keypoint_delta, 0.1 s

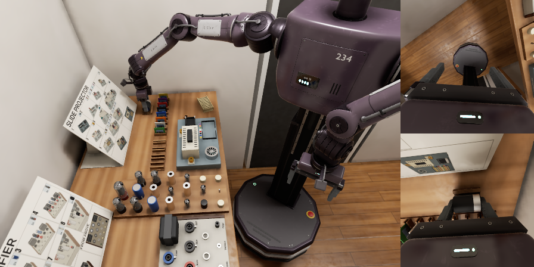R -324 824 1001, 0 100 0, -3 0 100, 59. L 309 667 388, 0 100 0, -85 0 52, 110. Base. Camera 864, -3 73 69, 100 4 0

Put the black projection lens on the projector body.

R504467498500499511500499488 L500500500 B500500500
